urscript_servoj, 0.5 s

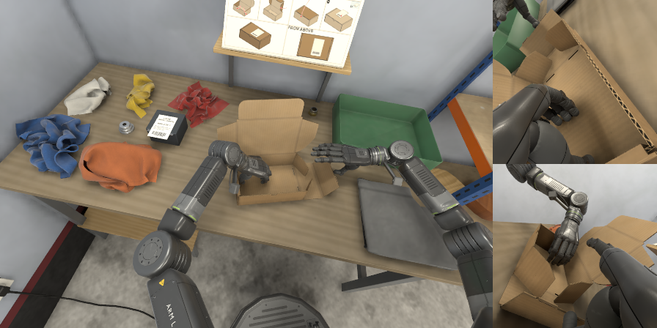R joints 63 43 -48 69 130 -67 -77, 580 -180 75, 11 57 -82, 15 80 58, 96, tips 16 18 106, 26 142 99, 4 153 102, -18 144 98, -38 121 88. L joints 78 25 -65 67 94 -71 -61, 599 83 19, 13 1 -99, 2 100 2, 57, tips 15 -11 125, 21 -82 125, 4 -83 125, -12 -83 121, -28 -85 109. Torso joints 196. Base. Camera 211 214 734, 54 -14 -83, -16 -99 6
servoj([1.1075, 0.7579, -0.8449, 1.2015, 2.2630, -1.1773, -1.3427]) # right
rq_move(0) # right
set_thumb([0.016, 0.018, 0.106]) # right
set_index([0.026, 0.142, 0.099]) # right
set_middle([0.004, 0.153, 0.102]) # right
set_ring([-0.018, 0.144, 0.098]) # right
set_little([-0.038, 0.121, 0.088]) # right
servoj([1.3550, 0.4447, -1.1389, 1.1671, 1.6353, -1.2370, -1.0638]) # left
rq_move(104) # left
set_thumb([0.015, -0.011, 0.125]) # left
set_index([0.021, -0.082, 0.125]) # left
set_middle([0.004, -0.083, 0.125]) # left
set_ring([-0.012, -0.083, 0.121]) # left
set_little([-0.028, -0.085, 0.109]) # left
set_torso([0.196])
set_base([0.000, 0.000, 0.0000])

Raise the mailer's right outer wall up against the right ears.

servoj([1.1612, 0.7633, -0.9046, 1.1710, 2.1468, -1.2655, -1.3475]) # right
set_thumb([0.016, 0.017, 0.106]) # right
set_index([0.027, 0.141, 0.099]) # right
set_middle([0.004, 0.152, 0.102]) # right
set_little([-0.038, 0.122, 0.086]) # right
servoj([1.3530, 0.4376, -1.1523, 1.1643, 1.6188, -1.2333, -1.0565]) # left
rq_move(93) # left
set_index([0.022, -0.091, 0.125]) # left
set_base([0.000, 0.000, 0.0006])
